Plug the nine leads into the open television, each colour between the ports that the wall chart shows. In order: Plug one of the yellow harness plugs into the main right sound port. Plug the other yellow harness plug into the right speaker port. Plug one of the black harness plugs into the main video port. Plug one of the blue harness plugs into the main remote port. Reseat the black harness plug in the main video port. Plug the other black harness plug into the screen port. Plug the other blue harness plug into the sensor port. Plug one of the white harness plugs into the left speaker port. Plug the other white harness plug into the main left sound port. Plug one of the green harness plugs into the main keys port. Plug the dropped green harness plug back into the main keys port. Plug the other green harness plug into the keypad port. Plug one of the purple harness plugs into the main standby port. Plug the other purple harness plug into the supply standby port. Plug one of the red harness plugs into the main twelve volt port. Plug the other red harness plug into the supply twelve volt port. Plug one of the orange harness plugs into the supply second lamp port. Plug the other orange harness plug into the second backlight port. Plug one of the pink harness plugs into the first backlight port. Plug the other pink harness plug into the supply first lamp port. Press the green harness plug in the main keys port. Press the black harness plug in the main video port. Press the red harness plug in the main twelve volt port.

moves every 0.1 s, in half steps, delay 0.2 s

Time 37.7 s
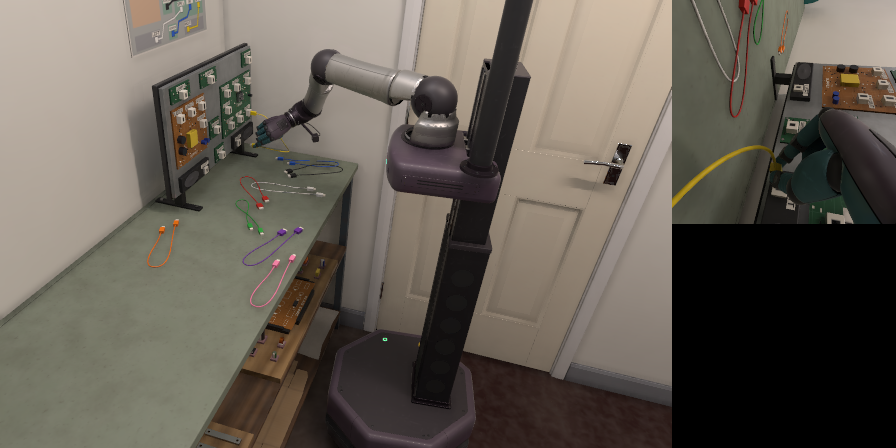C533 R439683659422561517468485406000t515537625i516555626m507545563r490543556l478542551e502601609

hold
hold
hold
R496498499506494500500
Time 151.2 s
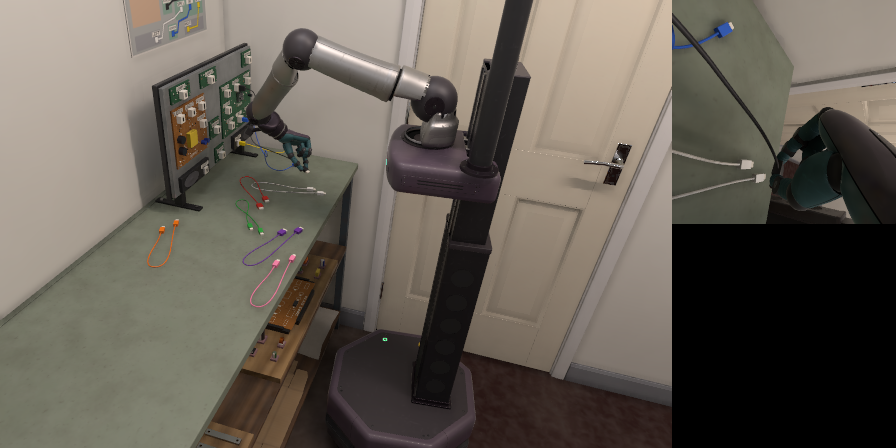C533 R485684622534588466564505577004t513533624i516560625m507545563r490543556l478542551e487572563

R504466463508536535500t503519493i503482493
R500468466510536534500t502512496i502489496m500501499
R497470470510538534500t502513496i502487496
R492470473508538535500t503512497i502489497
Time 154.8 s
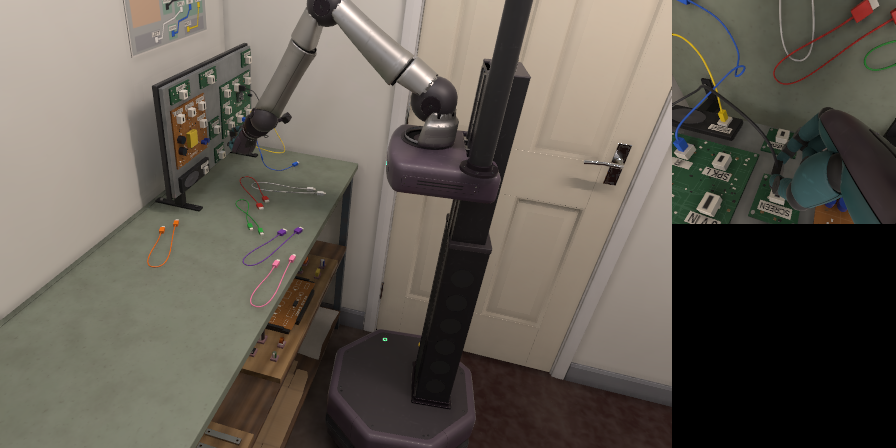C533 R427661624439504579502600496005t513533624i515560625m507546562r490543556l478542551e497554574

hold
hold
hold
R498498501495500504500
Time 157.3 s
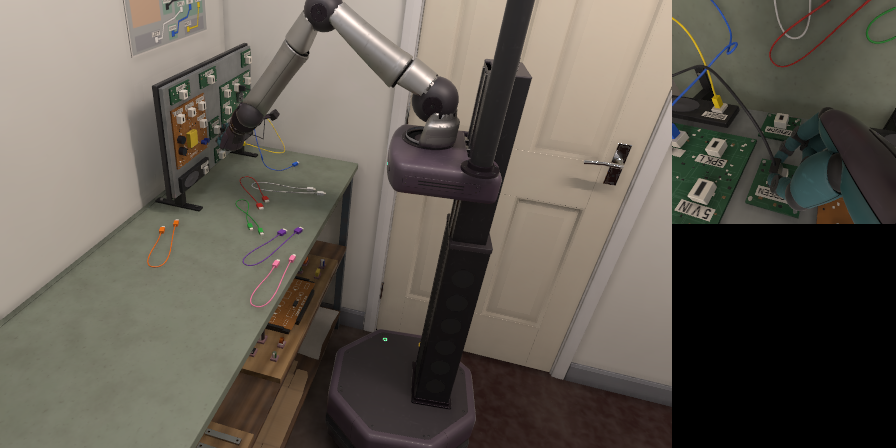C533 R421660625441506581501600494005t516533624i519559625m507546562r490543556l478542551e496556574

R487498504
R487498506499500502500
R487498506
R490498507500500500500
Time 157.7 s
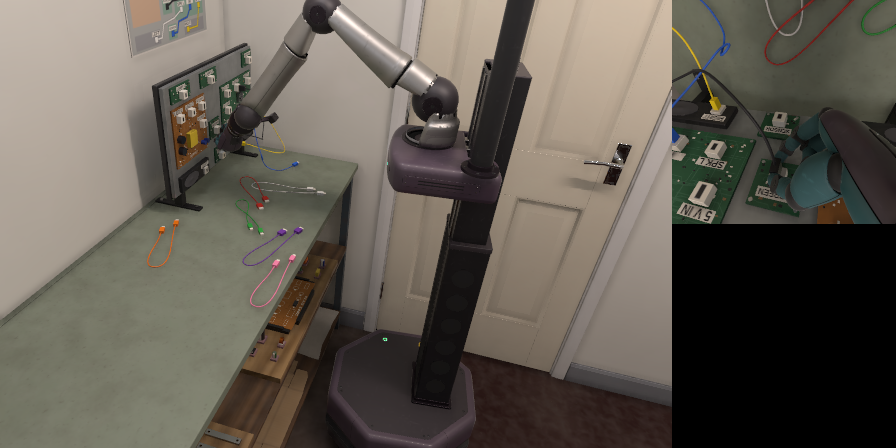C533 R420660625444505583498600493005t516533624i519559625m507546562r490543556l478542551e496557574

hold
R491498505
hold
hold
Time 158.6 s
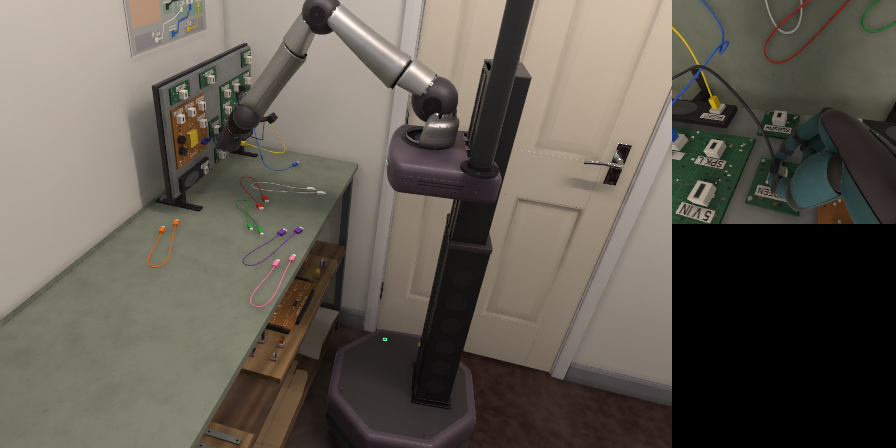C533 R420660625444505583498600493005t516533624i519559625m507546562r490543556l478542551e496557574

Rt500499500i500501500
R499498502t500497500i499503500
Rt500495500i500505500
Rt500493500i499507500m500499505r500498503l501498502
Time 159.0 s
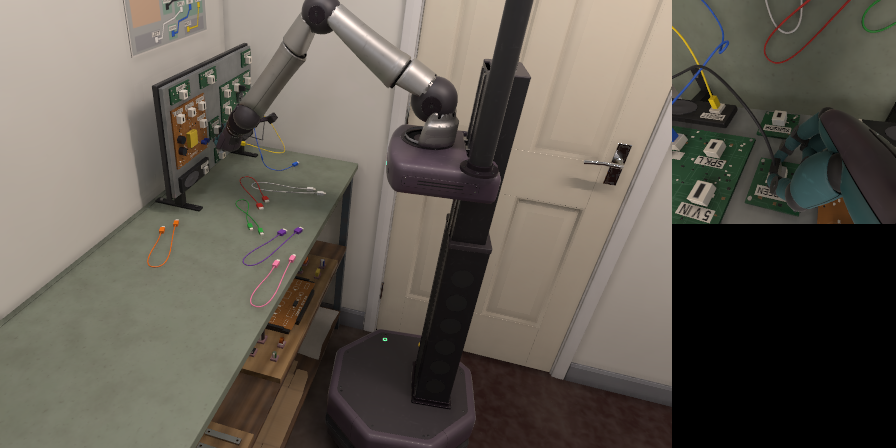C533 R419660625444505583498600493008t516531624i519562626m507546562r490543556l478542551e496557574

R504500499t499495500i497507500r500499503l500499503
R508498493i497504500m499498508r500498507l501498506
R514498485i497501500m499499507r500499504l500499504e500494485
R527496471
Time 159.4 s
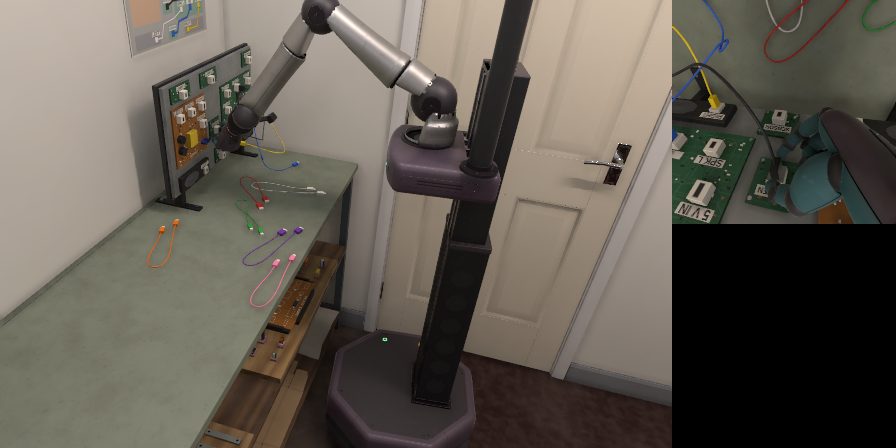C533 R419660625444505583498600493017t515525624i517569626m507544567r490542559l478540554e496557574

R537496458m500499503r500500502l500500502
R547496448m500500502
R548496444r500500502
R538498459r500500502l501500502
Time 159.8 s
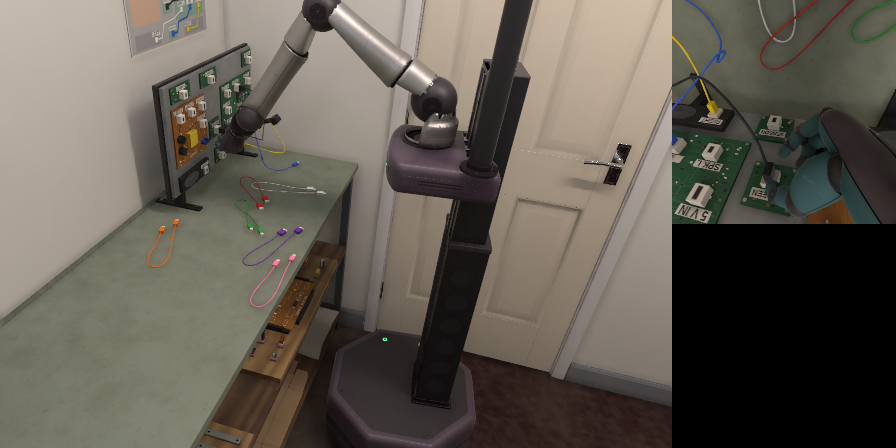C533 R424660619444505582498600493016t515525624i515569626m506543573r490541563l478539558e497554570

hold
R508498493
Rr500499501
Rm500500501
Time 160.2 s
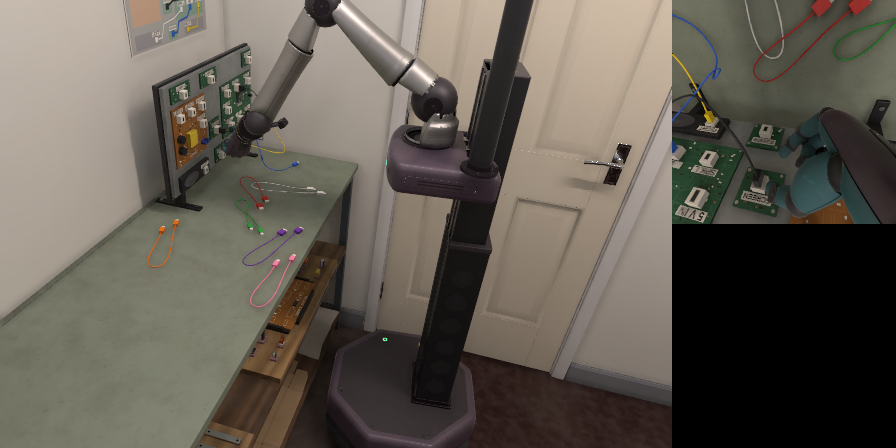C533 R428660614444505583498600493017t515525624i515569626m506543574r490541565l479539560e498552568

hold
R512498498500496500500t500501500
R529498498501490498500
R543492496505480494500
R548484492506468492500
R545478489509460489500
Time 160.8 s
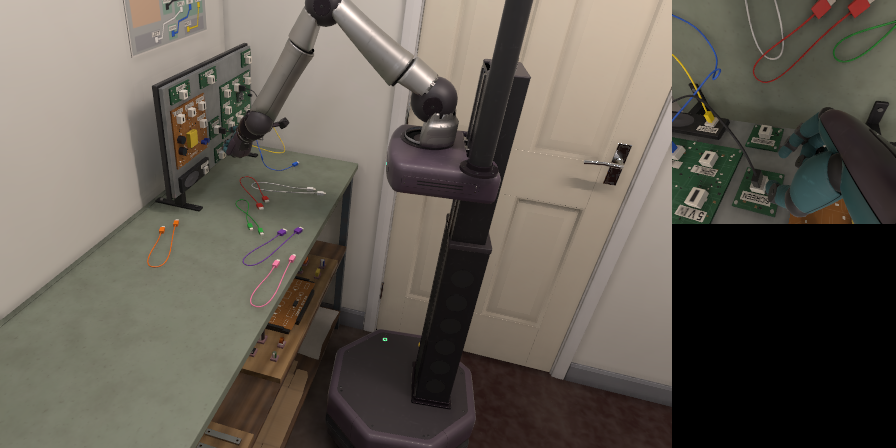C533 R430660614441505581499600493016t515525624i515569626m506543574r490540566l479539560e499550569

R540474486509456487500
R536476487510454484500
R536478487510452484500
R536480487511452482500
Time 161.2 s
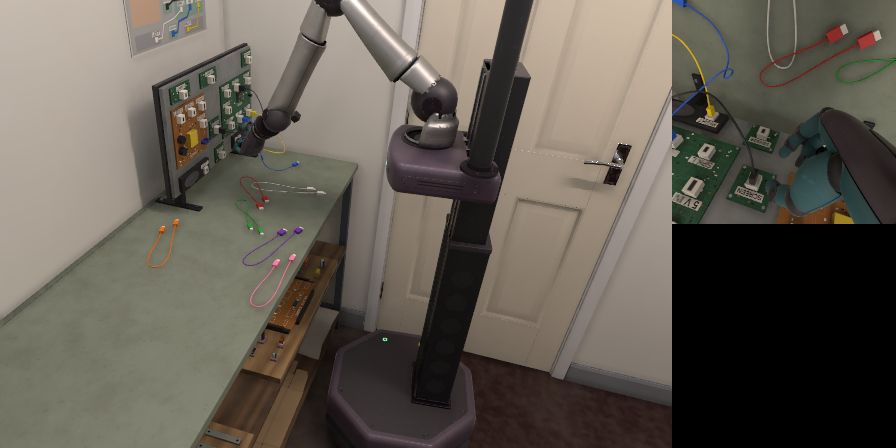C533 R436656611426506567506600498016t515525624i515569626m506543574r490540566l479539560e505543572

R536482487511454482500
R534486488513454481500
R534488490513454481500
R534490490513454481500
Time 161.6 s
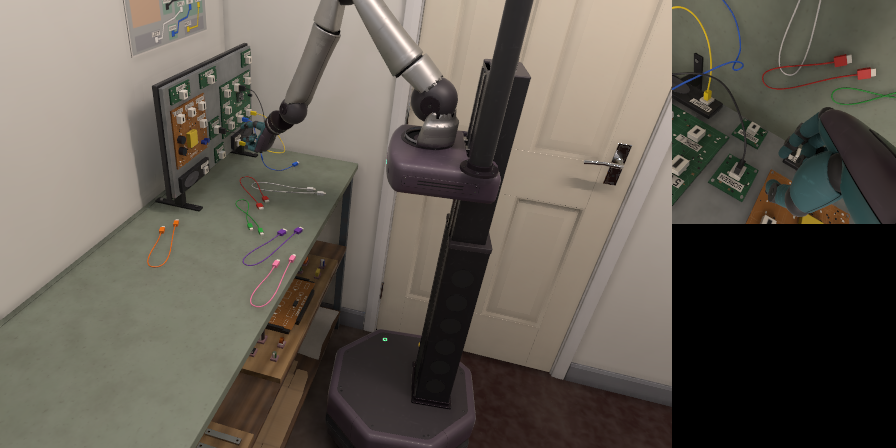C533 R441653608412510546515599507016t515525624i515569626m506543574r490540566l479539560e512538576

R535492492511454482500
R535494492513454481500
R536496494513454481500
R534498494515456481500
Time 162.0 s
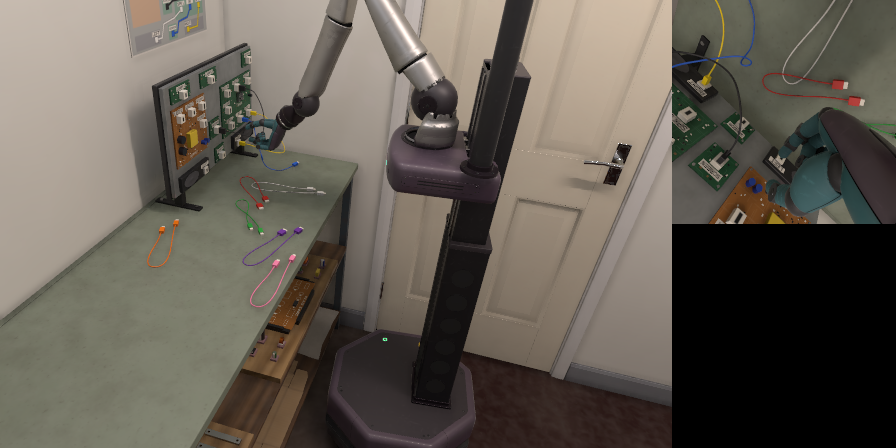C533 R446652606404518523522596519016t515525624i515569626m506543574r490540566l479539560e519534581

R536500495515456481500e536486523
R535502498515456479500
R537504499515456479500
R536506502517456478500
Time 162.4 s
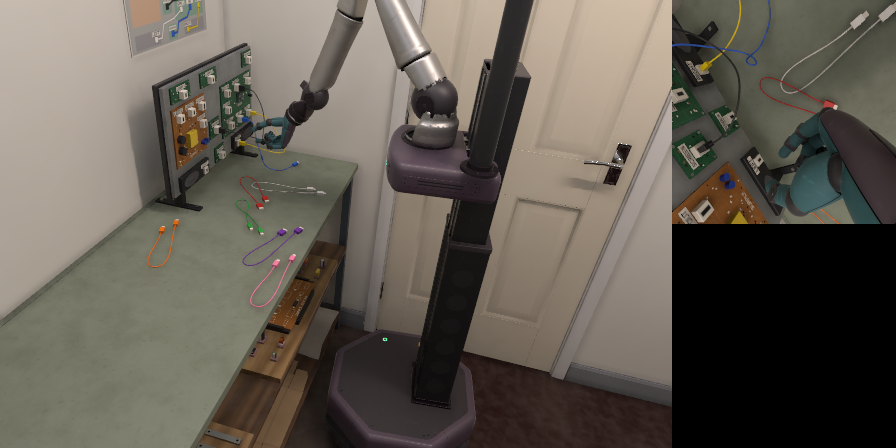C533 R451652604404527500526591533016t515525624i515569626m506543574r490540566l479539560e526532585

R536506502517456478500
R537508504517458478500
R535510506517458478500
R536512508517458478500
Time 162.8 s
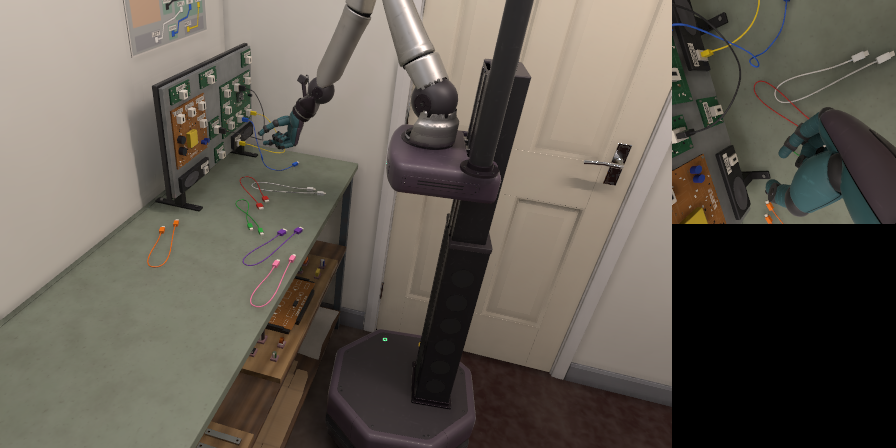C533 R457654603410539480527584547016t515525624i515569626m506543574r490540566l479539560e532530590

R535512513518458478500
R536514514519458480500
R534514515519458480500
R534516517520458477500
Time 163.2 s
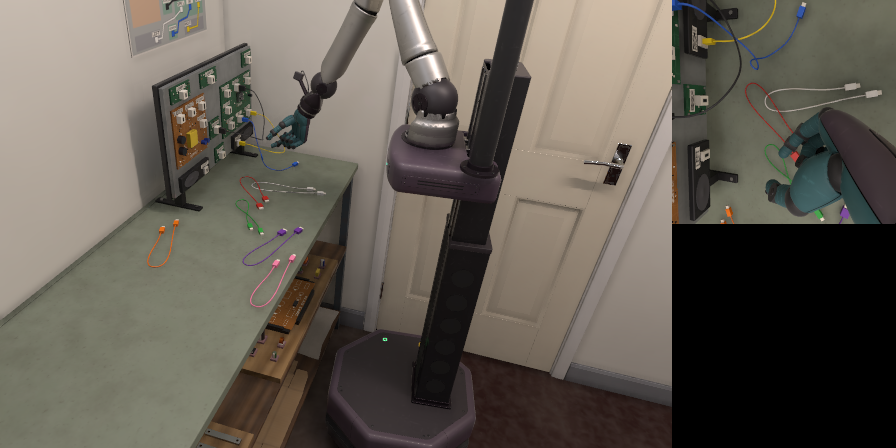C533 R463657604422552465524576561016t515525624i515569626m506543574r490540566l479539560e537531595

R533518519520460477500
R533518521520460477500
R532520524520460477500
R531520526522460477500
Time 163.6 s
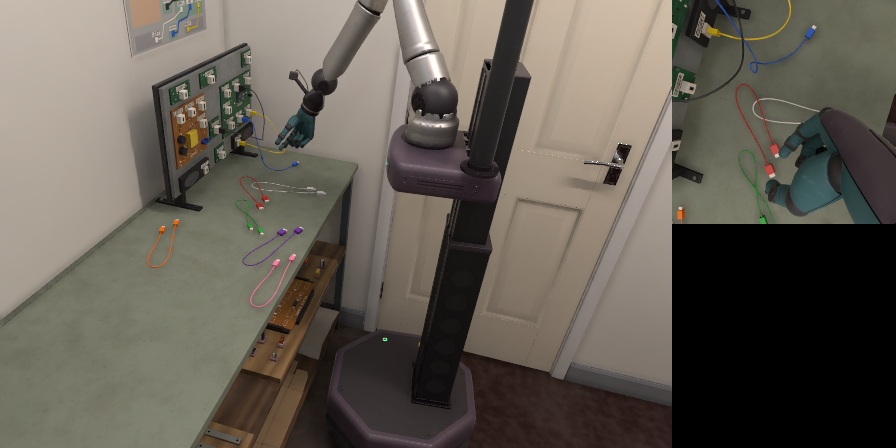C533 R469660606439566456517566574016t515525624i515569626m506543574r490540566l479539560e540532599

R528522529523460479500e496510514
R526522532523460479500
R525522534523462479500
R524522537525462478500
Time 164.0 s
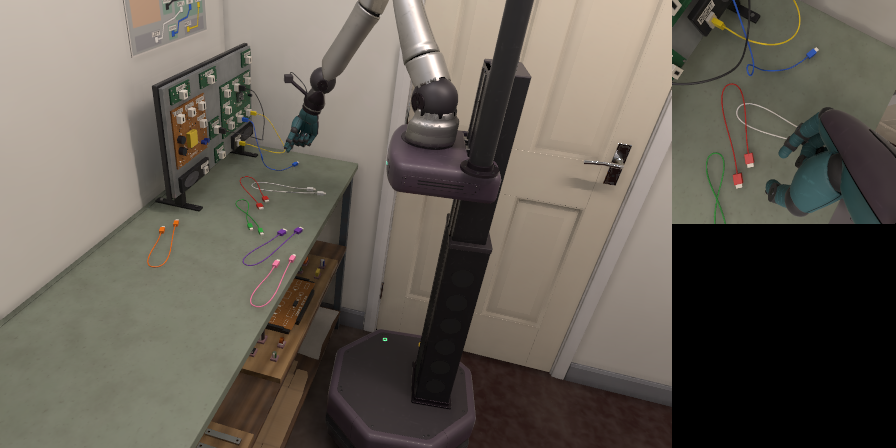C533 R474664610459578452507555584016t515525624i515569626m506543574r490540566l479539560e540534601

R522522539525462478500
R519524542527462477500
R517524543527462477500
R516524545527462477500
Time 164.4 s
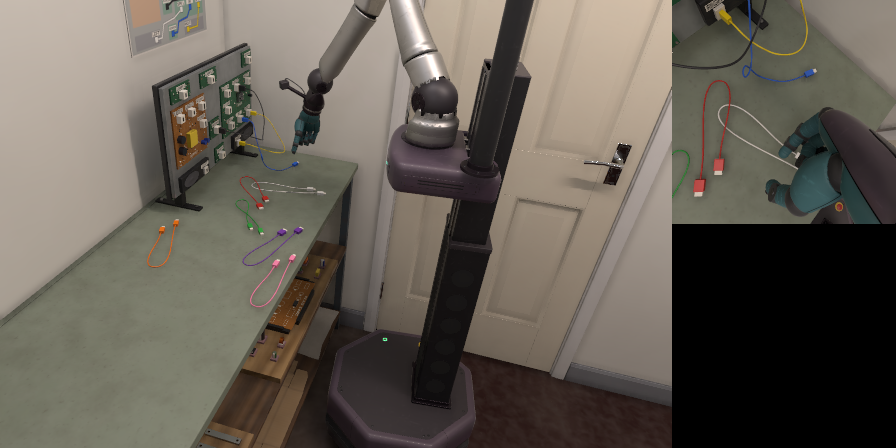C533 R479668617479588457494543590016t515525624i515569626m506543574r490540566l479539560e536536602

R512524547527462477500
R510524549527462479500e458520494
R507526552527464479500e456524492
R505526553529464479500e453526489
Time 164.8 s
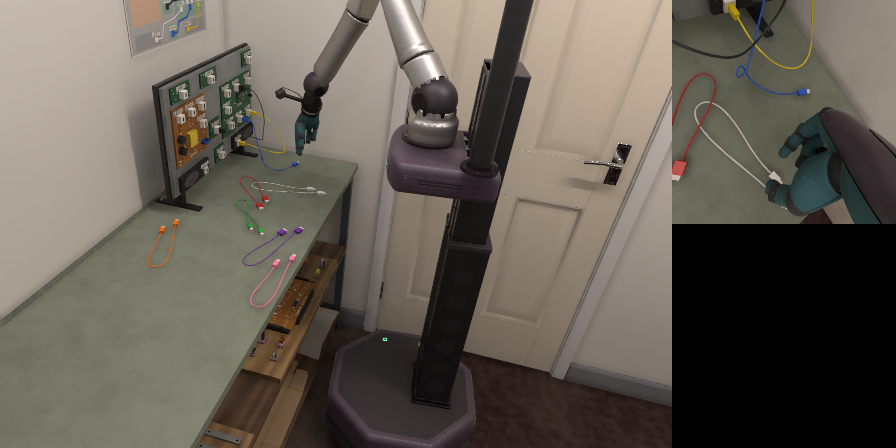C533 R482673625499595468479532592016t515525624i515569626m506543574r490540566l479539560e530538601

R501526554529464479500
R498524555530464481500
R494526556530464481500
R490526557532464482500
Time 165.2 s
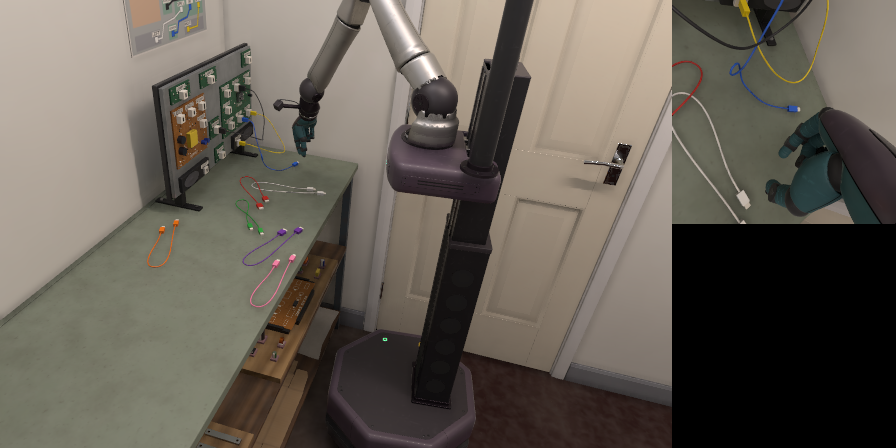C533 R483677634515597484463521590016t515525624i515569626m506543574r490540566l479539560e522543599

R486528558532464482500
R482528560532464482500
R480528560532466482500
R478528561534466481500
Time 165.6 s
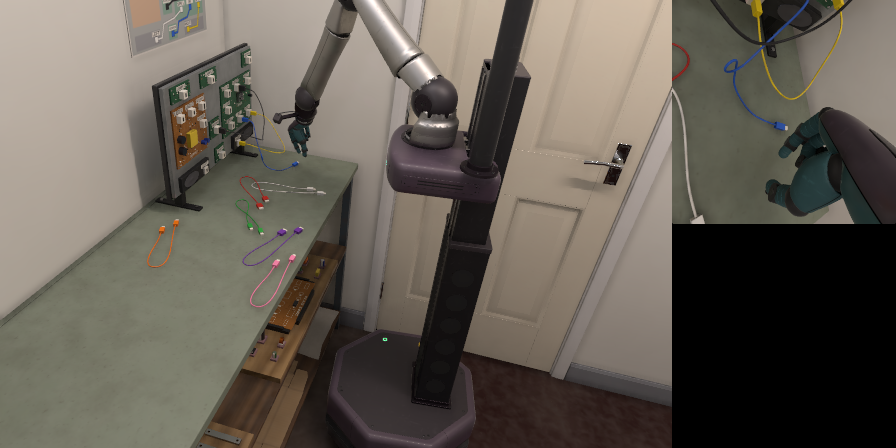C533 R481682644527596505447511584016t515525624i515569626m506543574r490540566l479539560e514549597

R475530562535466483500
R472530560535466483500
R468532562535466485500
R473536558531470486500
